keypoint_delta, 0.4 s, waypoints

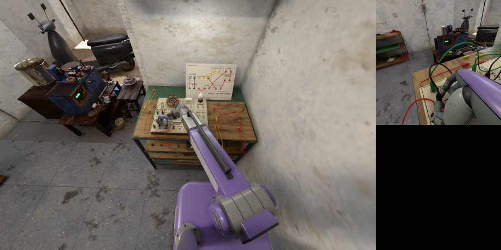R -203 749 508, -40 74 -54, -74 9 67, 0, tips 18 37 104, 19 57 103, 7 32 70, -8 28 64, -17 31 56. Base. Head 2 55. Camera 1666, 0 82 58, 100 0 0

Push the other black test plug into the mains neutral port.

R500504500t502516490i504485490m500500501r500500498l500500501 B500500500
